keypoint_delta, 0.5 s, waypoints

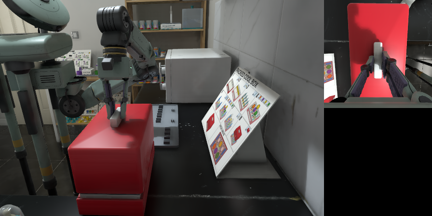R -131 228 583, -1 97 -24, -100 0 6, 20. Base. Camera 451, -1 35 94, 100 3 0

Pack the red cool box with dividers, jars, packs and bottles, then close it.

R500517500489501501509501500 B500500500
